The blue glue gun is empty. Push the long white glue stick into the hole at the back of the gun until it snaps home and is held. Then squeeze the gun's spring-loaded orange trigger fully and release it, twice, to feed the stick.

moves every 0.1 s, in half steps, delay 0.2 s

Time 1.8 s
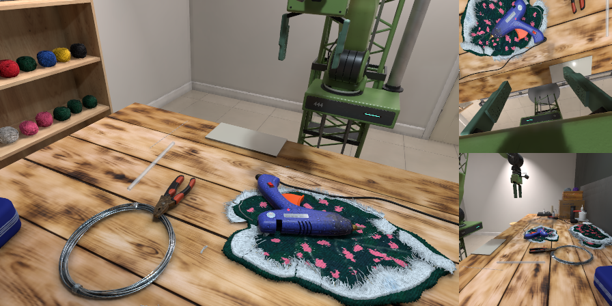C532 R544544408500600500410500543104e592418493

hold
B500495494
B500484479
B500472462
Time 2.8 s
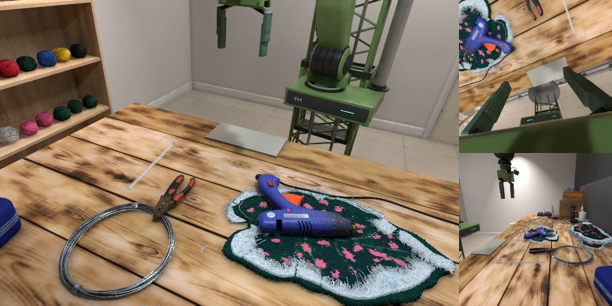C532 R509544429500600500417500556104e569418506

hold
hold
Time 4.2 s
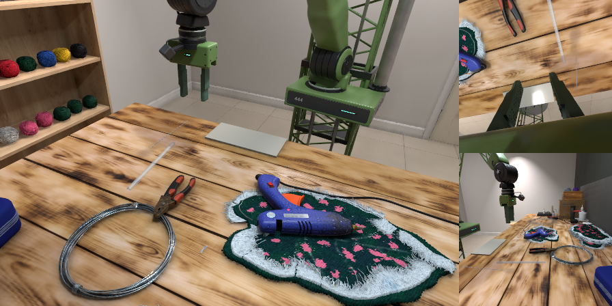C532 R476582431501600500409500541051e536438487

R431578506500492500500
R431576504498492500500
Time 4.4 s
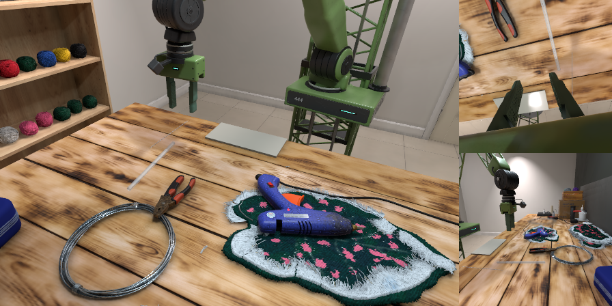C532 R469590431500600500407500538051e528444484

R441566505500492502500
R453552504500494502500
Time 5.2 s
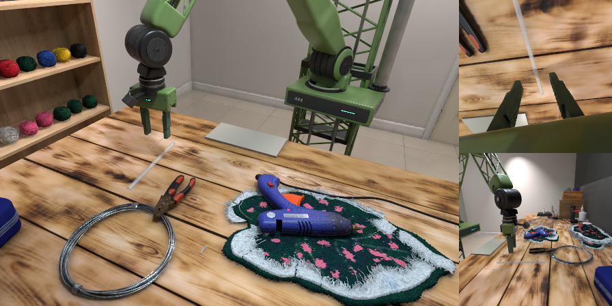C532 R453607432500600500405500531051e513457480

hold
R502524498500500500470
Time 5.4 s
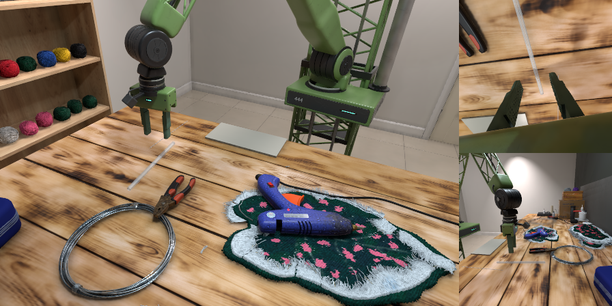C532 R453607432500600500405500531051e513457479

R502550498
R500568496
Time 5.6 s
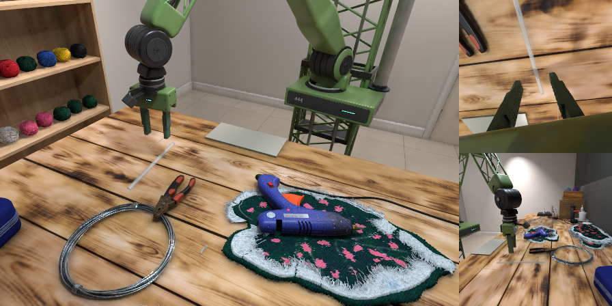C532 R453609432500600500405500531048e512458479

R502568498
R502560498
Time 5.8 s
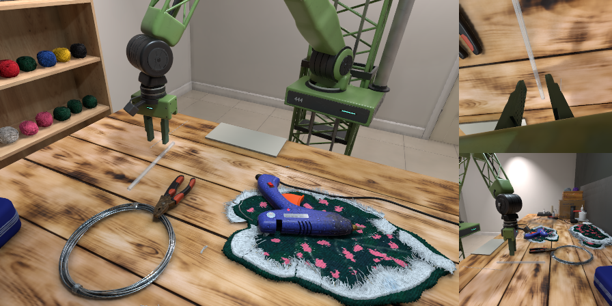C532 R453616432500600500405500531022e509462476

R502546500
R500532500
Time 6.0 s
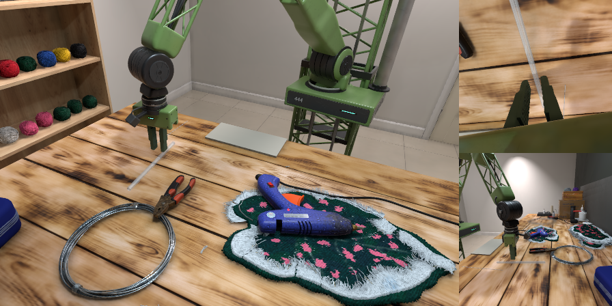C532 R454623432500600500405500531021e507466474

R500524500
R500514500
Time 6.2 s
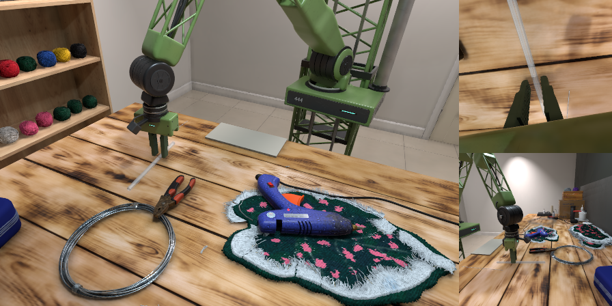C532 R454627432500600500405500531021e505468473

hold
hold
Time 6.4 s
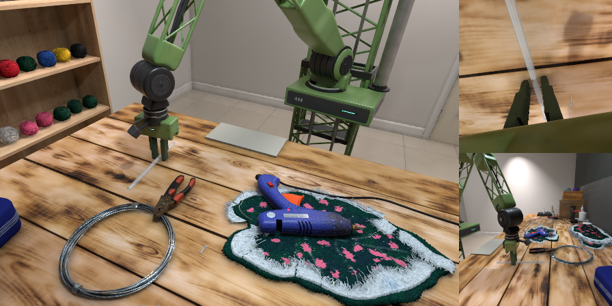C532 R454628432500600500405500531021e504469472

R500502500500500500490
R500502500500500500490
R500502500500500500482
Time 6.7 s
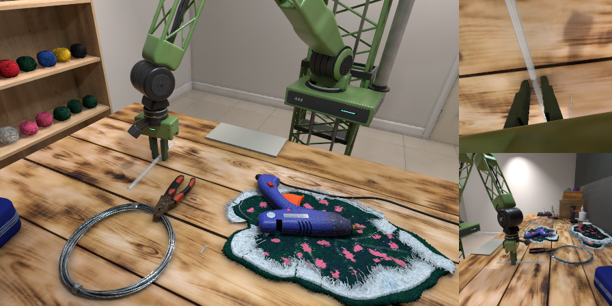C532 R454628432500600500405500531021e505469472

hold
hold
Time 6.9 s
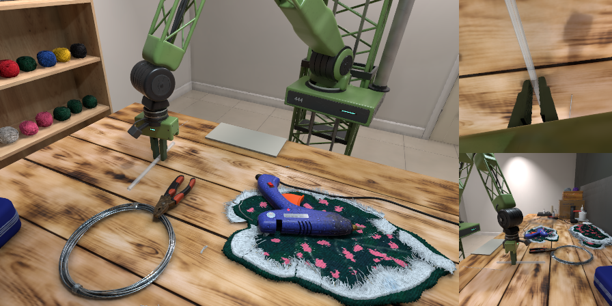C532 R454628432500600500405500531011e504469472

hold
hold
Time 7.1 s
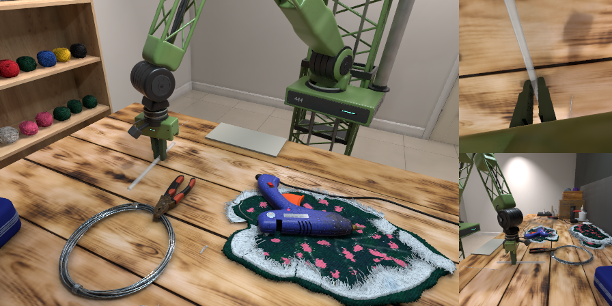C532 R454628432500600500405500531010e504469472

hold
R505474490500494500500
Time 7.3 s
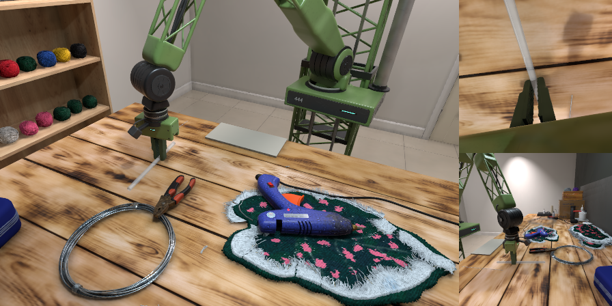C532 R454628432500600500405500531009e504469472

R510448479500486500500
R515436465500478500500
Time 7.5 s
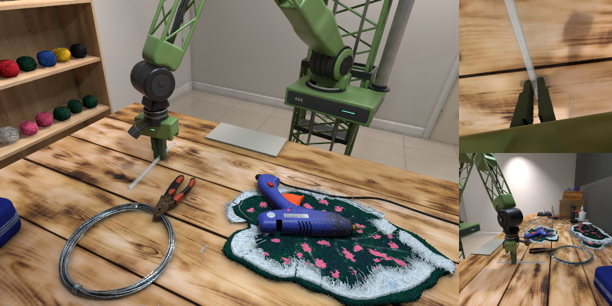C532 R454628432500600500405500531009e505468472

R518444453500472500500
R523458446500466500500
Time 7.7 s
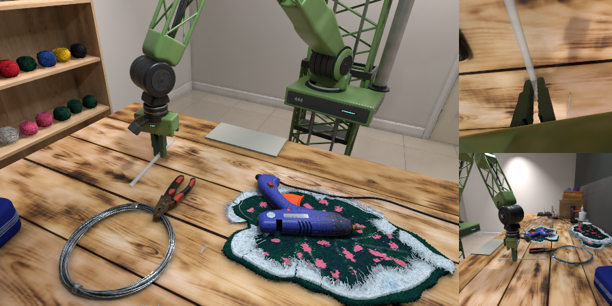C532 R455621429500600500403500524009e510464472

R523474444500464500500
R523488442500464500500
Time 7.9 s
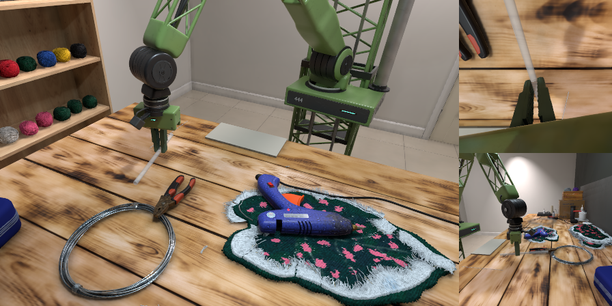C532 R457615423500600500401500513009e514462471

R525488440500464500500
R525490440500464500500
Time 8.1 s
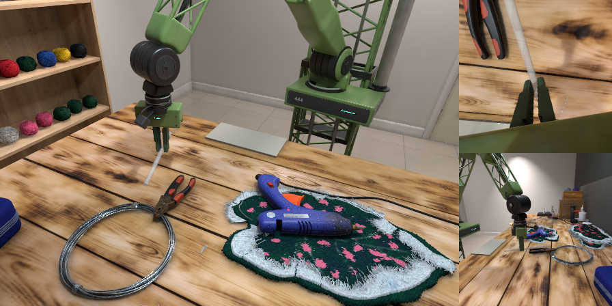C532 R460613417500600500400500499009e516462468

R525492438498464500500
R525492438498464500500
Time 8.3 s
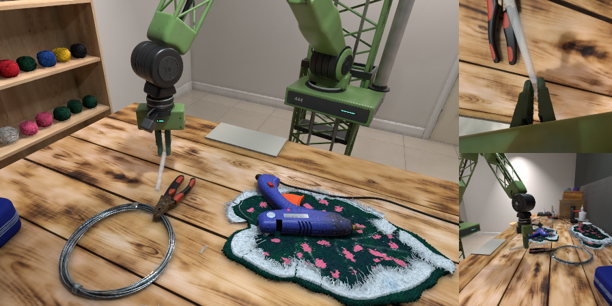C532 R463612411500600500401500486009e519463464

R525490440500464500500
R525492440500464500500
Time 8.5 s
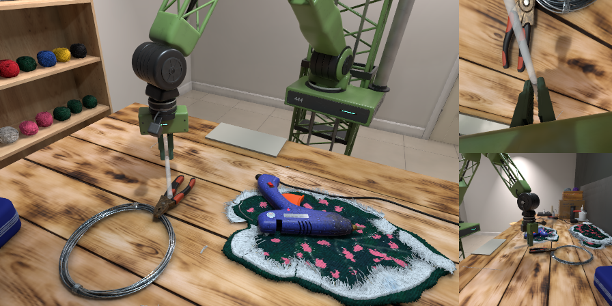C532 R465611404500600500404500472009e521464461

R525490438500466500500
R525490438500466500500
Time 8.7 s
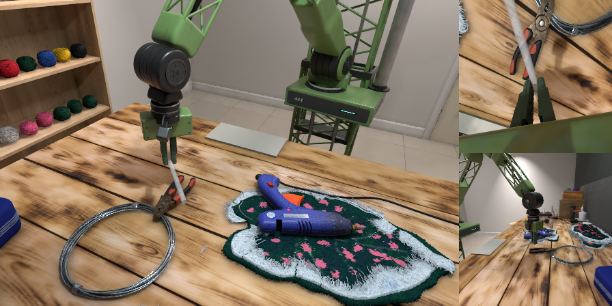C532 R468610397500600500409500459009e523465458

R525490438498464500500
R527492440498464500500
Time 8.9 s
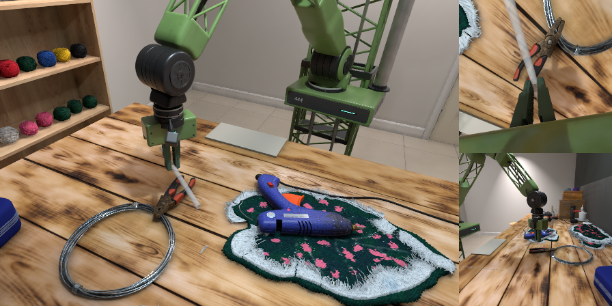C532 R471609391500600500415500448009e526466454

R525492442500466500500
R520494449500470500500
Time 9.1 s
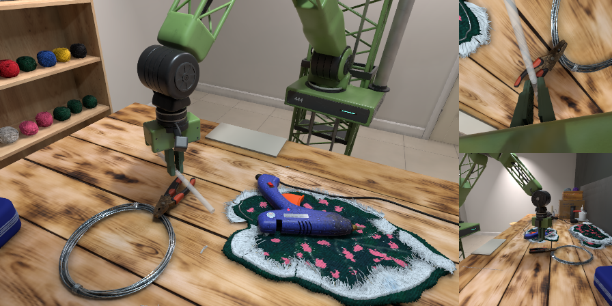C532 R474608384500600500423500437009e528467451

R515494459500476500500
R510494475500484500500
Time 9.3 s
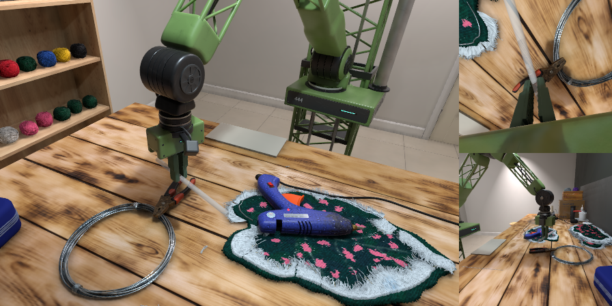C532 R477607378500600500431500428009e530469448

R507496485500492500500
hold
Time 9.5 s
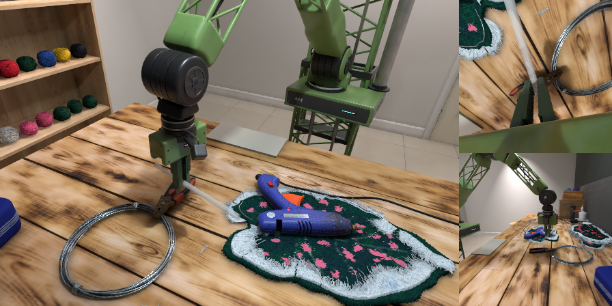C532 R478606374500600500437500422009e531470446

hold
hold
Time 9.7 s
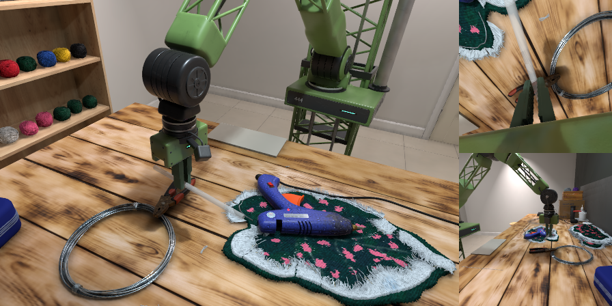C532 R479606373500600500439500421009e531470446

R500500500
hold
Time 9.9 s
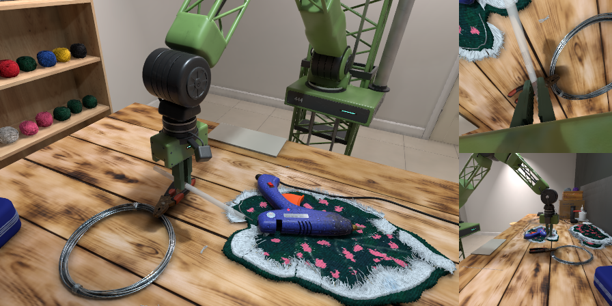C532 R479606373500600500439500421009e531470446

R500500500500498500500
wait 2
R496508496500490500500
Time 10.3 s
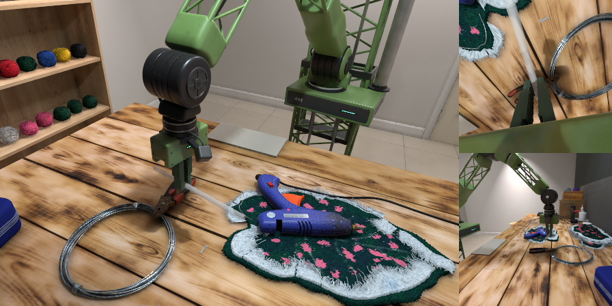C532 R479606373500600500439500420009e531470446

R493516489500480500500
R489524483500472502500
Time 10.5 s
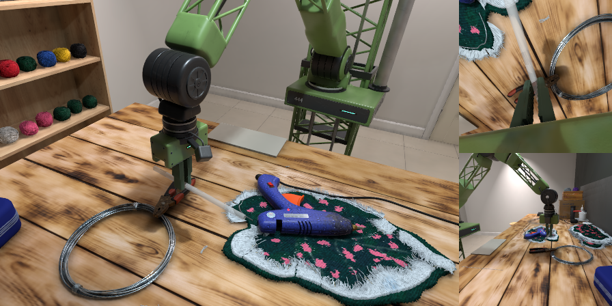C532 R479606373500600500440500420009e531471446

R490528481500466502500
R488530481502462502500
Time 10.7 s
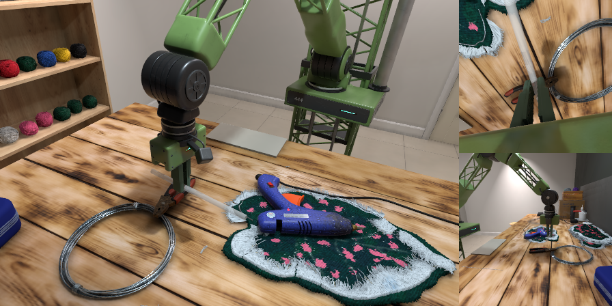C532 R478608371500600500448500415009e530473444

R486530481502462502500
R488530481500464502500
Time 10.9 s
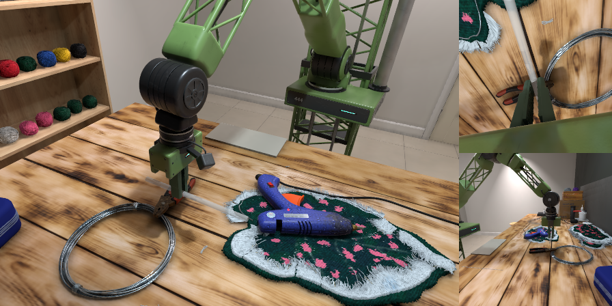C532 R476612369499600500460500409009e529476442

R488530481500464502500
R489524485500468502500
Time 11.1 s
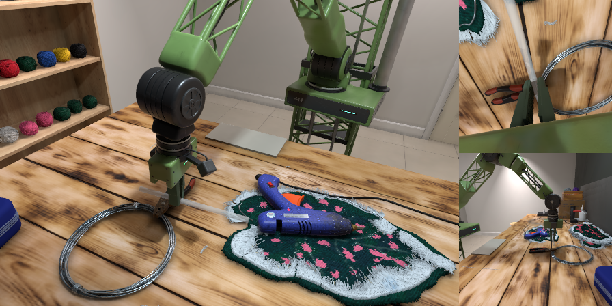C532 R475615367498600501473500404009e528479440

R495520488500474502500
R509514493500484502500
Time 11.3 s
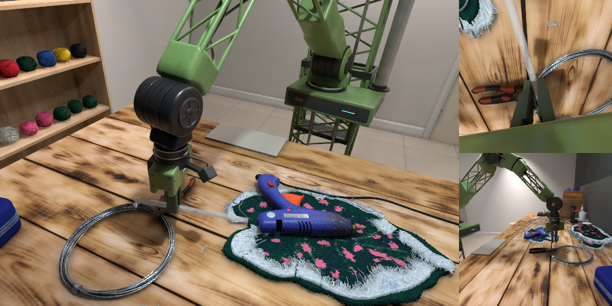C532 R474618365497600500486500401009e527482438

R521510494
R522506498
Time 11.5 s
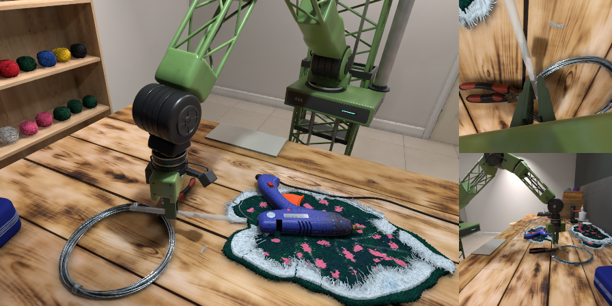C532 R473620364497600500495500400009e527483437

R522502500
R522500500
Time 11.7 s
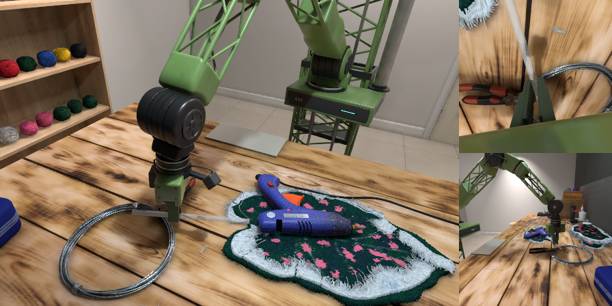C532 R476621363496600500496500400009e528483436

R522500498
R524500498500500498500
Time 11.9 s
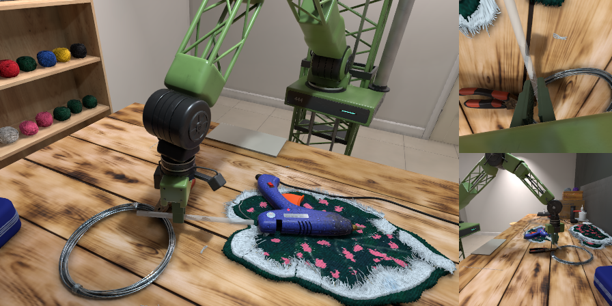C532 R478621364496600500496500400009e530482436

R526500498
R516500499
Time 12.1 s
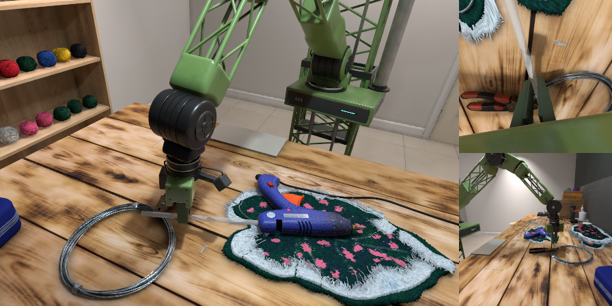C532 R481621363496600500496500400009e531481436

hold
hold
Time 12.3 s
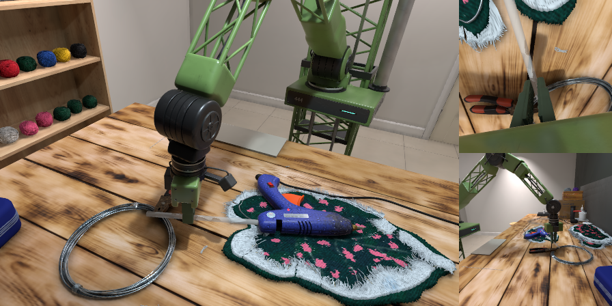C532 R483621363497600500496500400009e532481436

hold
R522502500500500498500
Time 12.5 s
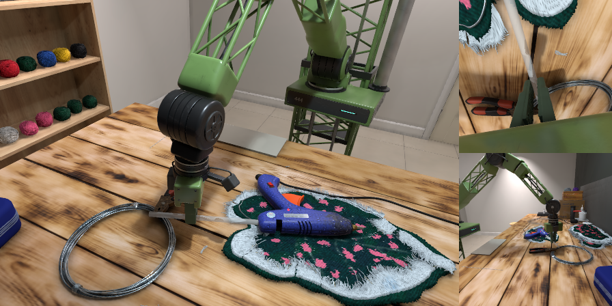C532 R483621363497600500496500400009e532481436

R544504498500500496500
R554504496
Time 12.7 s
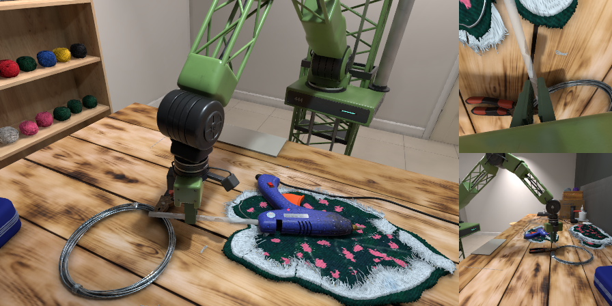C532 R484621363497600500496500400009e533480436

R554504496500500496500
R556504499
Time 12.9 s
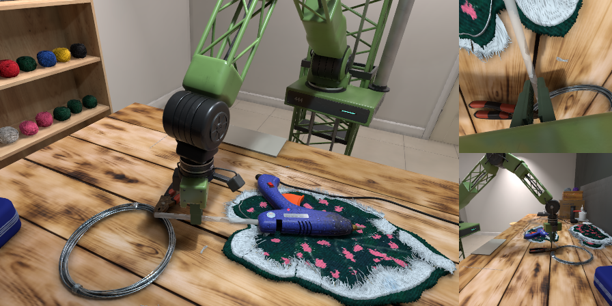C532 R490622363499600500496500400009e536479435

R558502497500500496500
R560500497
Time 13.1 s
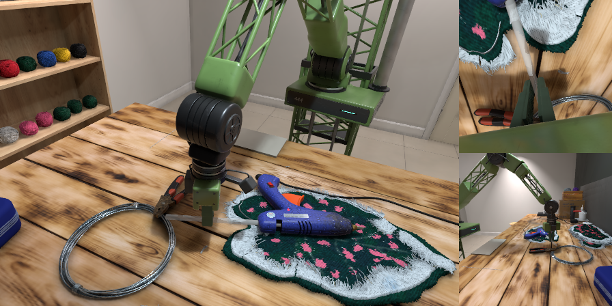C532 R495622363500600500496500400009e538478434

R558500499
R550500498
